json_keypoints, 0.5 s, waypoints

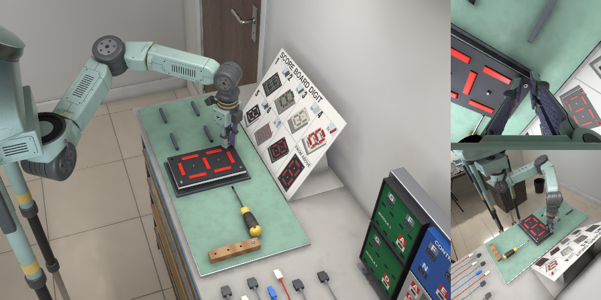R 756 41 66, 0 0 -100, 86 51 0, 15. Base. Camera 333 -1082 1115, 26 69 -67, 94 -34 0
{"arm": {"points": [756.0, 40.2, 186.1, 741.1, 31.7, 66.1, 771.2, 49.4, 66.2]}, "base": [0.0, 0.0, 0.000]}

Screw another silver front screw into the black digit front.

{"arm": {"points": [756.0, 40.3, 186.0, 747.6, 35.6, 66.0, 764.9, 45.8, 66.1]}}
